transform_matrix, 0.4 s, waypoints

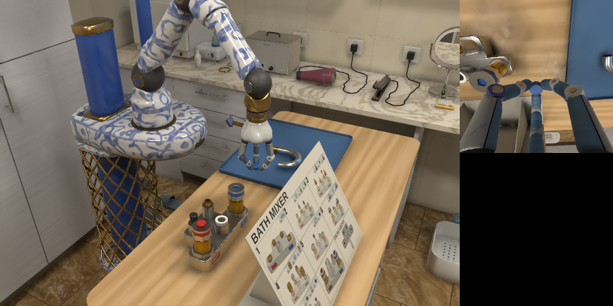R 515 -90 148, -1 1 -100, 55 83 0, 17, tips 0 -17 146, 14 8 146, -15 8 146. Base. Camera 977 -1018 810, -44 74 -52, 86 50 -2
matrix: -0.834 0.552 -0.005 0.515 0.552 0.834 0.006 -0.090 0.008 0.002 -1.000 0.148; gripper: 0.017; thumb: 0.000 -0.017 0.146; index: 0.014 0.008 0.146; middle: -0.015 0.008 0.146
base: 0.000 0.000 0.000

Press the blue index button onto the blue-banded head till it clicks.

matrix: -0.814 0.581 -0.006 0.507 0.581 0.814 0.002 -0.177 0.005 -0.002 -1.000 0.161; gripper: 0.002; thumb: 0.000 -0.007 0.141; index: 0.001 0.001 0.139; middle: -0.001 0.001 0.139
